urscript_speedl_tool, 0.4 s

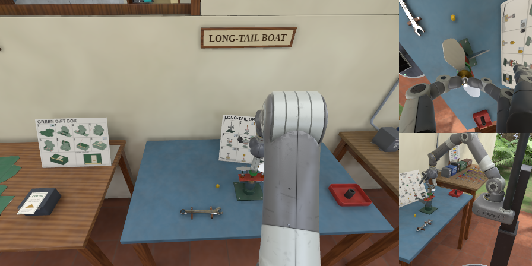R 275 703 632, 3 100 7, 40 -7 91, 10, tips 0 -19 157, 30 109 169, 0 15 160, -30 113 166. Base. Camera 928, 0 63 78, 100 0 0

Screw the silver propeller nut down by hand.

speedl(in_tool([-0.002, 0.000, 0.000, 0.01, -0.15, 2.02]), a=5)
rq_move(255)
set_thumb([0.000, 0.000, 0.000])
set_index([0.000, 0.000, 0.000])
set_middle([0.000, 0.000, 0.000])
set_ring([0.000, -0.008, 0.005])
set_base([0.000, 0.000, 0.000])
